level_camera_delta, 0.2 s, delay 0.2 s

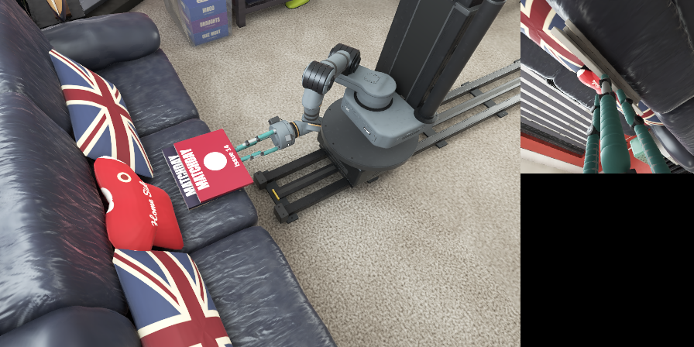R -59 1003 743, -89 3 -45, 3 100 0, 40. Base. Camera 1443, 1 84 54, 100 -1 0

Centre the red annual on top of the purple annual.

R470498485500500500500 B500500500
